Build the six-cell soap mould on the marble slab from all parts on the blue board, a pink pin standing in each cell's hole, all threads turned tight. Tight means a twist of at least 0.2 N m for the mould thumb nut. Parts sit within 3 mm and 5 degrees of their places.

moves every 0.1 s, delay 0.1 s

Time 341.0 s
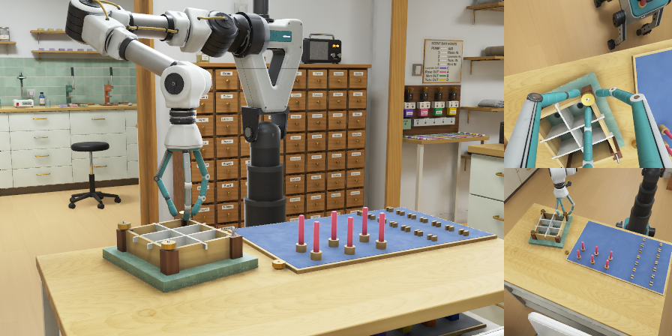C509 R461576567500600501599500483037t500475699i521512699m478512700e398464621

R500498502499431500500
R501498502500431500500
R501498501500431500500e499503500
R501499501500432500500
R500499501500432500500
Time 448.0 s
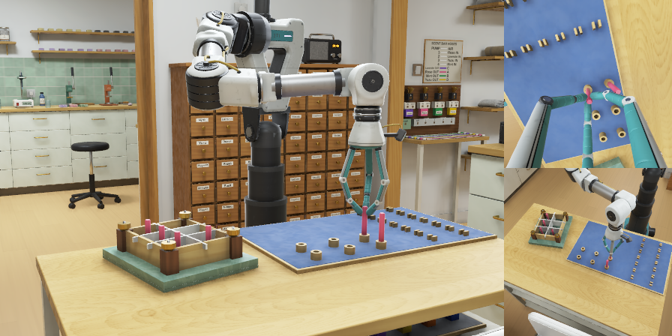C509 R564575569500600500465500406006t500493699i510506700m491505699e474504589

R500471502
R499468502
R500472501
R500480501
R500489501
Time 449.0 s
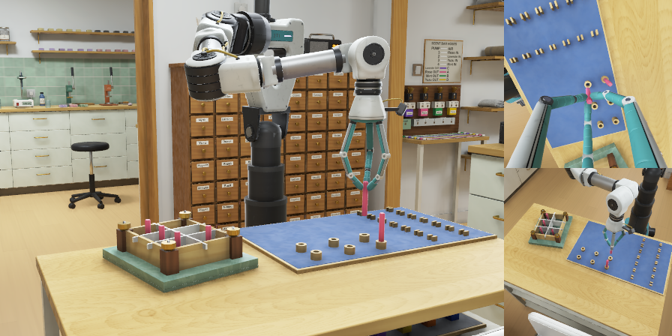C509 R564561569500600500465500406006t500493699i510506700m491505699e475499587

hold
R495498500500501500500i484493493
R488497498500503500500e487495499
R473495494500506500500
R461493491500509500500
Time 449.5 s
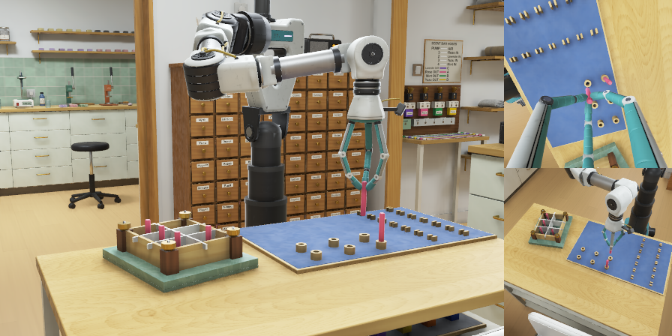C509 R563561568500600500464500407006t500493699i510506700m492506699e473499587

R446492487500512500500
R437490485499515500500
R431489483499516501500
R430489484499517501500
R430489483499516501500
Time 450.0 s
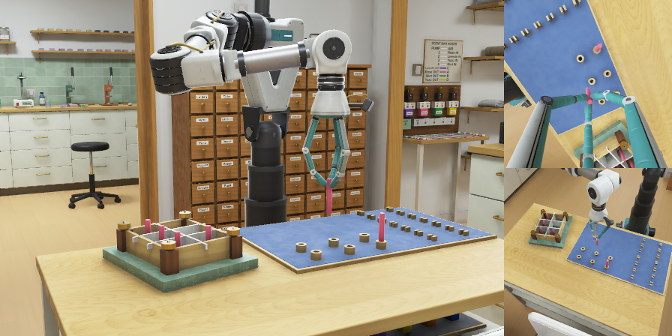C509 R540558562500600499447499415006t500493699i510506700m492506699e452495589

R431490483499516501500e443478517
R430489483499517501500
R430490483500517501500
R430491483500519501500
R430494483499521501500t500509497i483493494m514492495
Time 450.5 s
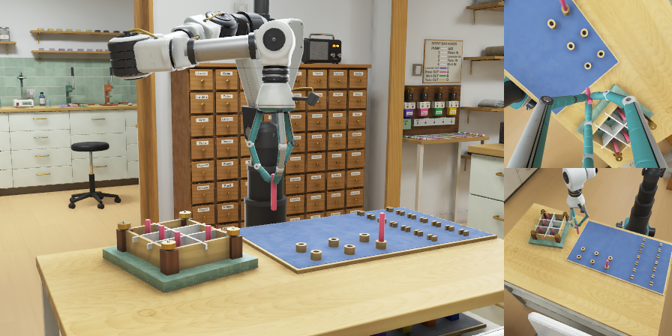C509 R509554554499600497428498431006t500493699i510506700m492506699e427486597

R431499482499522501500
R432506483499521501500
R438518485499515501500
R448530488
R465537492
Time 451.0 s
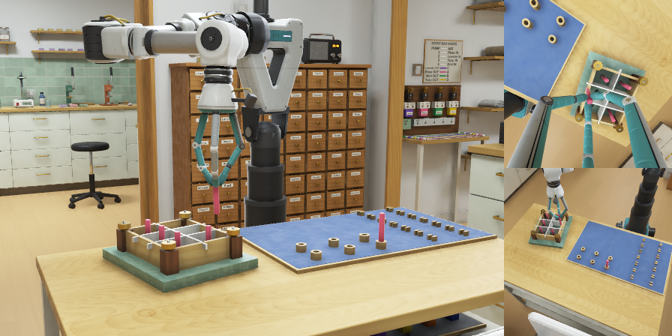C509 R478555546497600497410496456007t500493699i510506700m491506700e410477608

R481537496
R493530499
R499521501
R500511502
R501504501
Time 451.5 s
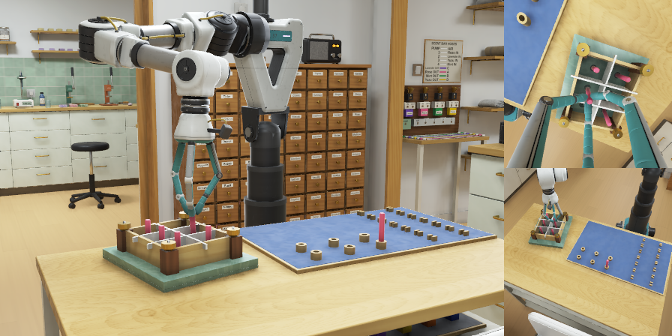C509 R469570543497600497410496458007t500493699i510506700m491506700e408478610

hold
hold
R500499502
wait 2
R501501502500501501500
R501504502500501503500
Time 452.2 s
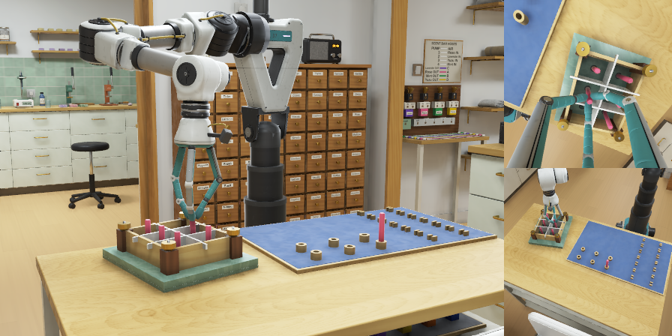C509 R469572543497600497410496458007t500493699i510506700m491506700e408478610

R501507502t501508497i483493493m515493494
R501508502
R501508502
R500507502
R500505501
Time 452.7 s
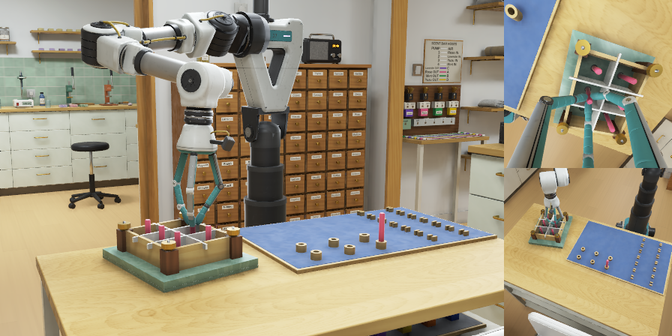C509 R469575544494600497409493458007t500493699i510506700m491506700e409480609

R500503501
hold
hold
R501498502t500506498i487495495m511494495
Rt500502500i496498499m504498499
Rt500499500i501500500m499500500
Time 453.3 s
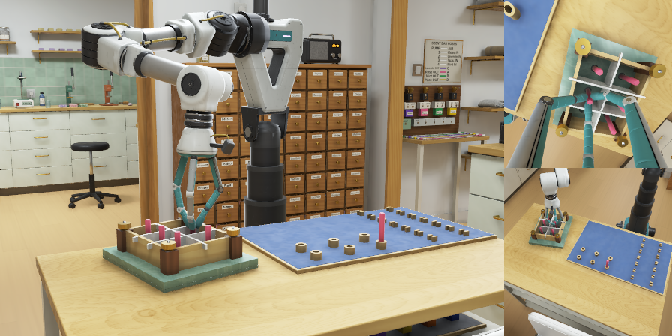C509 R469577544494600497409493458007t500493699i510506700m491506699e409480609

R500498501t500499500i501501500m499501500
R500498501t500498500i501501500m498501500
R500496501t500498500i501501500m498501500
R500491501t500493500i504503500m496502500
R501484501t500491500i506503500m495503500
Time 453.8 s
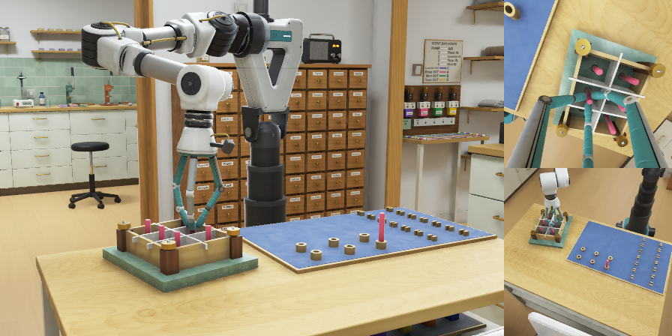C509 R469576544494600497409493458013t500490699i512508700m488507700e409480609

R506477502t500492500i504502500
R513473503
R531475505
R549480507500499500500e523512482
R566486509500494500500
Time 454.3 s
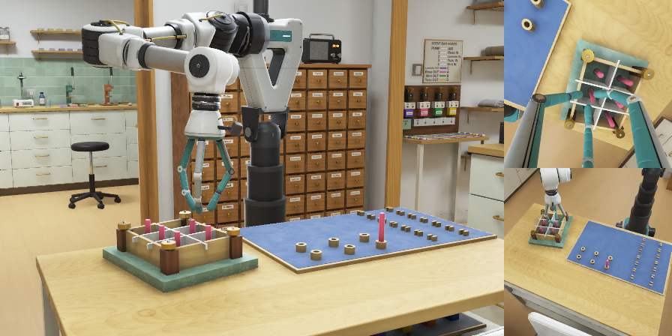C509 R475567544494600497409494458026t500481699i517510700m484510700e410480608

R574489509501489499500i500499499
R577491510501487498500
R577493511501488498500
R578494511501489498500
R578495511501490499500e558518478
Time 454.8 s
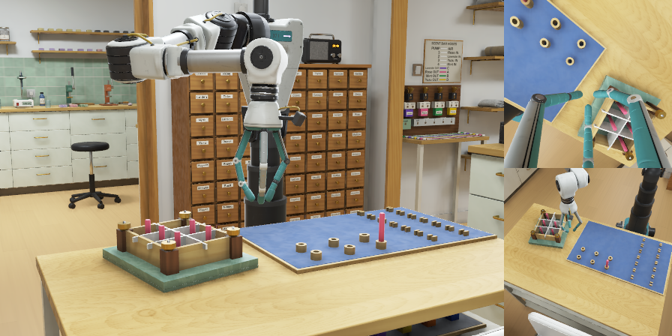C509 R508563548497600498417496445026t500481699i517509699m484510700e428489597

R578494510501490499500e561514480
R578495510501490499500e563511483
R578495510501489498500
R578497511501488498500
R577498510501489498500
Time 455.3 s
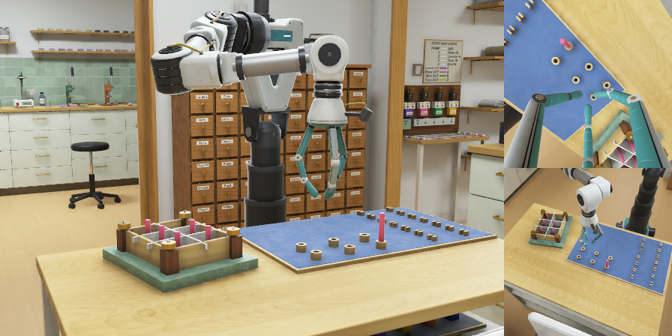C509 R542562552498600500426499432026t500481699i517509699m484510700e456496588

R573501510500491498500
R561506509500494499500
R546512508
R526515504e524504503
R511516502
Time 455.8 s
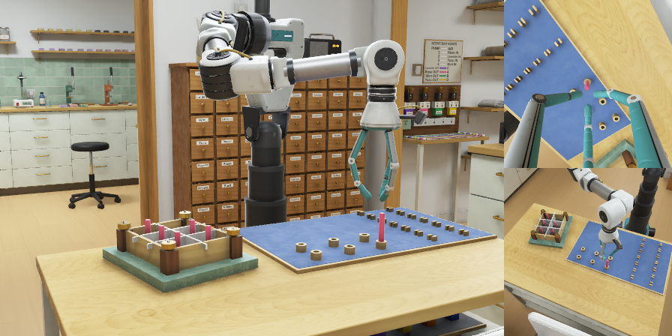C509 R570564555499600501434500425026t500481699i517509699m484510700e483499587

R502512501
hold
hold
hold
hold
R499502502
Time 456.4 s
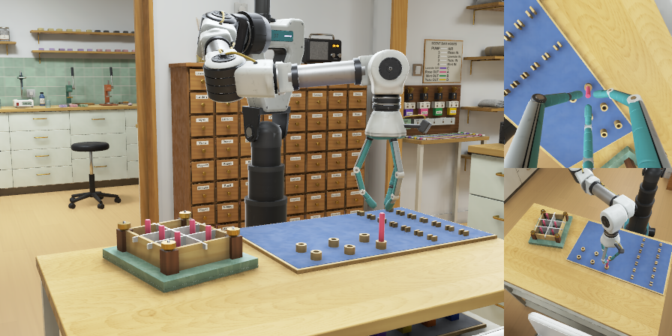C509 R571569555500600501434500425026t500481699i517509699m484510700e485500588

R499506502
R499511502
R500515501499501500500
R500515501
R500512502
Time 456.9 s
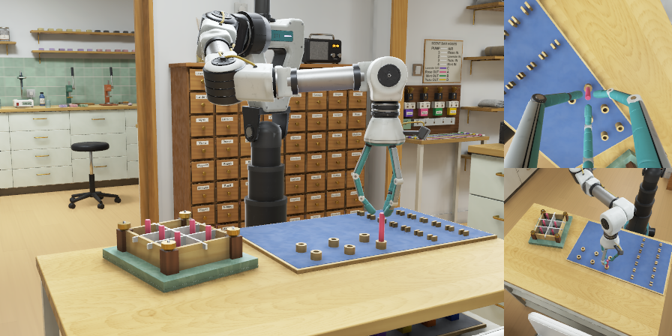C509 R571573555500600500434500425026t500481699i517509699m484510700e485502589

R500506502
hold
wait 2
R500499501t500502500i498499500m503498499
Rt500505500i496498500m505497499
hold
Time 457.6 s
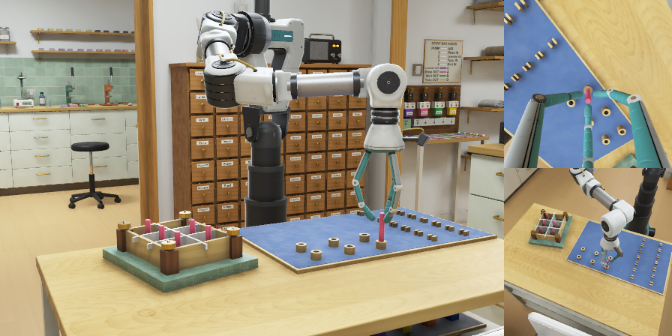C509 R571576556500600500433500425025t500481699i517509699m484510700e485503589

Rt500505500i496498500m503497500
Rt500505500i496498500m503498500
Rt500505500m503498500
Rt500505500i497498500m504498500
Rt500501500i501500500m499500500
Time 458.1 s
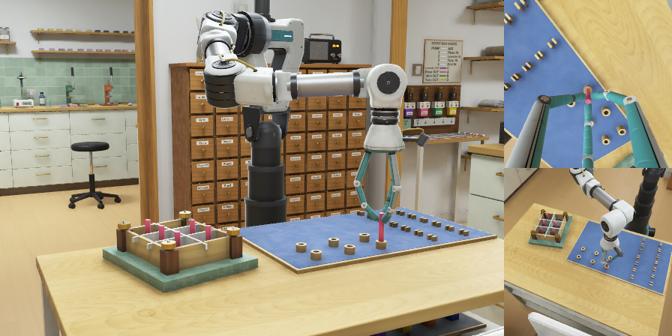C509 R571576555500600500433500425010t500489700i511506699m490506699e485503589

Rt500503498i495497498m504497498
Rt500507497i489494496m510494496
Rt500511496i486492494m514492494
R500495502
R500490502i487493495
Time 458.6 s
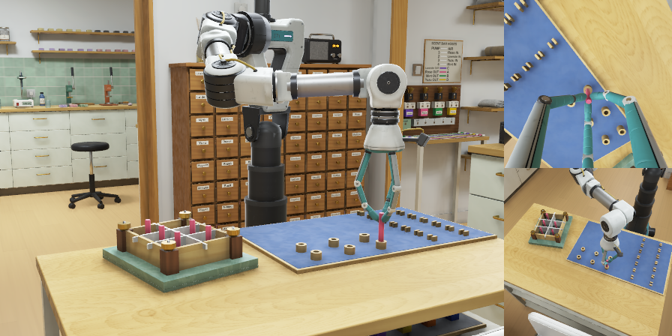C509 R571576555500600500433500425007t500491699i509505699m491505699e485503589

R501483501t500509497
R500477501
R500471501
R500468502
R500472502e500486496
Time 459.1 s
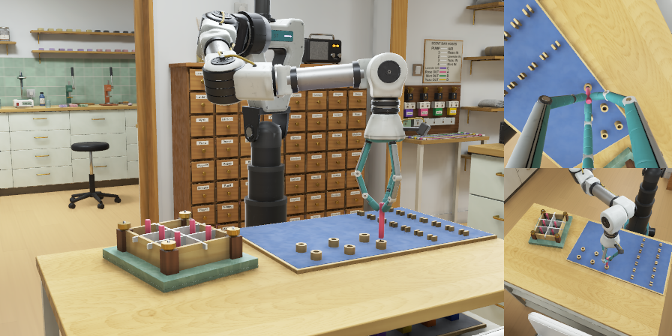C509 R571569555500600500434500425007t500491699i509506699m491505699e485501588

R500479501
R500488501
hold
R500497501
hold
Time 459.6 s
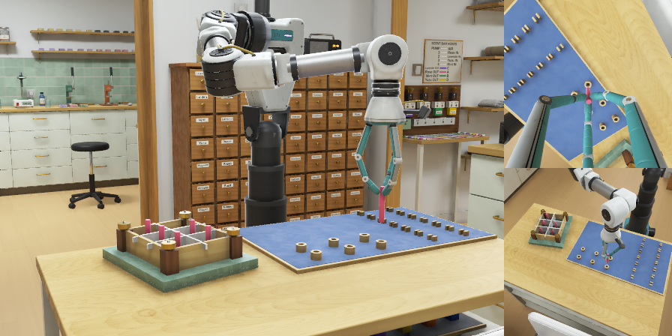C509 R571561556500600500433500425007t500491699i509506699m491505699e484497587

hold
hold
R494498501
R485498502500502500500
R467497502500504500500
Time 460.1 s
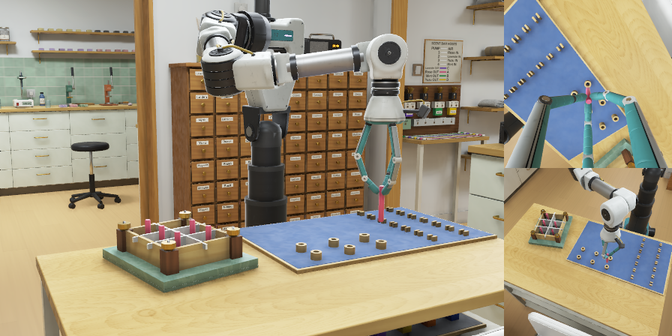C509 R570561555500600500433500425007t500491699i509506699m491505699e484497587

R451497502500506500500
R436496501500509500500
R427495501500510500500
R422495501500511501500e426490509
R420495501500510501500
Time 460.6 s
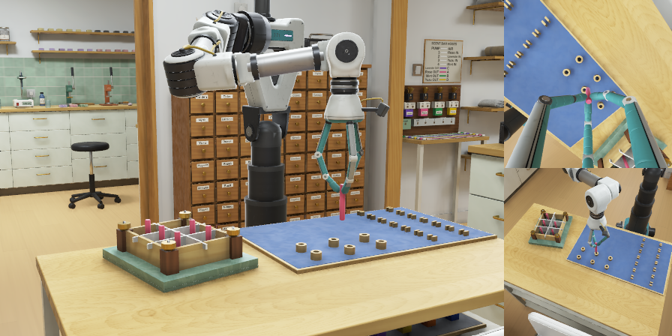C509 R546560555501600499425500434007t500491699i509506699m491505699e463497588

R421495501500511501500
R421495502501511501500
R421495501500511501500
R421494501500510501500
R421495501500510501500
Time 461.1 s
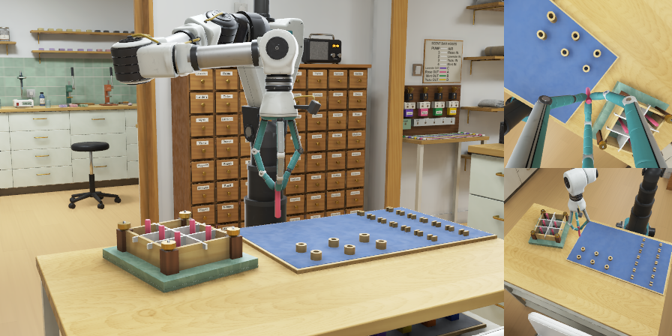C509 R510558555500600499415499447007t500491699i509506699m491505699e431490595

R421494501500511501500
R421495501500511501500
R421496501500511500500
R426503501500510500500
R434512501500509501500
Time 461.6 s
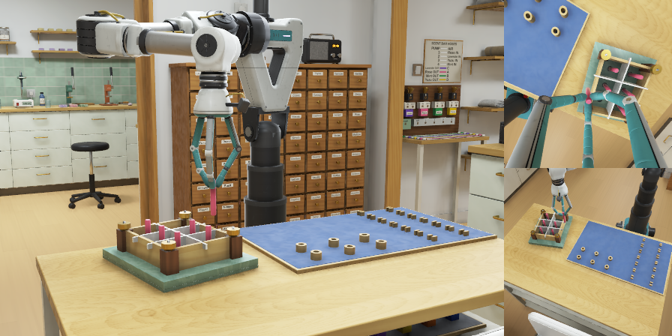C509 R475557555499600499408498461007t500491699i509506699m491505699e406474611

R454525502500506501500
R473533501
R489532501
R496525501
R500514502
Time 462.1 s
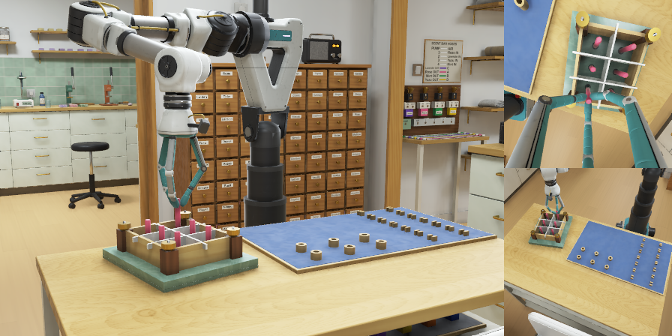C509 R459569555498600499405498468007t500491699i509506699m491505699e399466619

R501506502
hold
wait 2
R501501501499501500500
R501504501
R501508502
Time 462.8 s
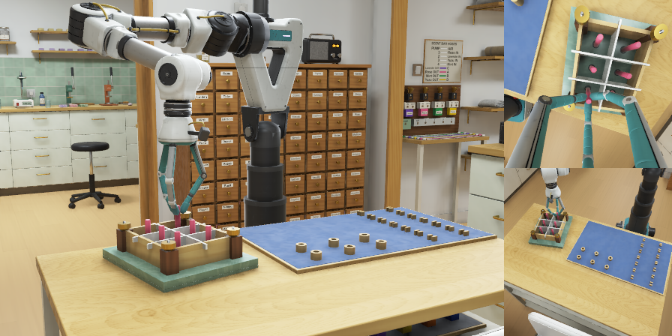C509 R459572555498600499405498468007t500491699i509506699m491505699e400468618

R500509501
R500509501
R500507501
R501505502
hold
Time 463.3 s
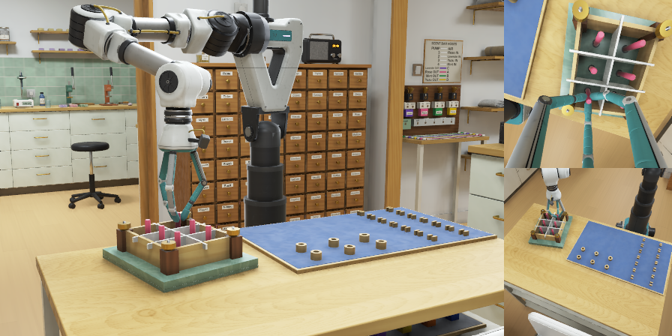C509 R459576555498600498405498468007t500491699i509506699m491505699e400469617

hold
R500499501
hold
hold
Rt500504499i493497498m507497498
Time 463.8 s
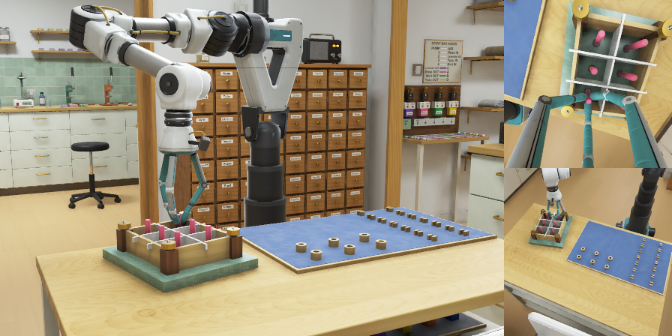C509 R459577555498600498405498468007t500491699i509506699m491505699e400469617

R501498502t500500501i500500501m500500501
Rt500499500i501500500m499500500
Rt500498500i501501500m499501500
Rt500498499i502501499m498501499
R500497501t500497499m498501499
R500492501t500491500i507504500m492504500
R500484501t500491501m493504501
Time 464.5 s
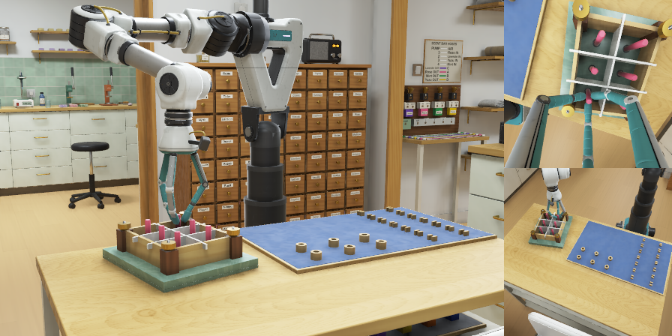C509 R459576555498600498405498468013t500488699i512507699m489507699e400469617

R500471503
R501458505
R501448512500500499500t500499500
R503444520501500499500e488484517
R503447526502500499500e488482519
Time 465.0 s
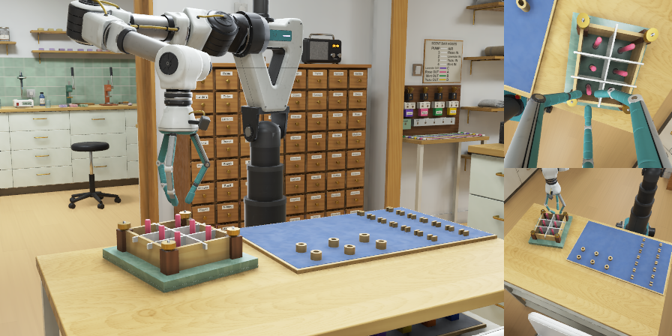C509 R460564556499600498405498468029t500479700i518511699m482511699e398464620

R504454528502500499500e489486518
R502466525
R502477518
R502487511
hold
